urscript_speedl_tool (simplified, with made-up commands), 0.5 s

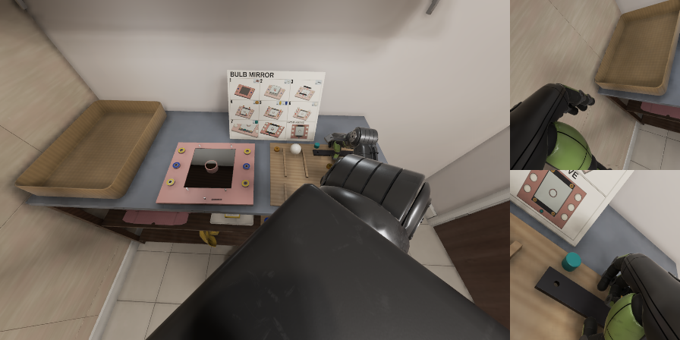R 348 597 517, -1 100 1, 5 -1 100, 23, tips 16 20 106, 17 73 107, 6 43 74, -10 40 66, -21 39 59. L -488 168 41, 0 100 0, 70 0 -72, 96, tips 15 12 123, 21 -106 124, 4 -106 125, -13 -107 122, -28 -104 102. Base. Head -44 55. Camera 619, 0 82 57, 100 0 0

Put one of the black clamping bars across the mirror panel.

right: speedl(in_tool([0.000, 0.003, 0.023, 0.00, -0.02, 0.00]), a=5)
right: rq_move(192)
right: set_thumb([0.000, 0.002, 0.000])
right: set_index([0.000, 0.003, 0.000])
right: set_middle([0.000, 0.000, 0.000])
right: set_ring([0.000, 0.000, 0.000])
right: set_little([0.000, 0.000, 0.000])
left: speedl(in_tool([0.000, 0.000, 0.000, 0.00, 0.00, 0.00]), a=5)
left: rq_move(0)
left: set_thumb([0.000, 0.000, 0.000])
left: set_index([0.000, 0.000, 0.000])
left: set_middle([0.000, 0.000, 0.000])
left: set_ring([0.000, 0.000, 0.000])
left: set_little([0.000, 0.000, 0.000])
set_base([0.000, 0.000, 0.000])
set_head([0.00, 0.00])
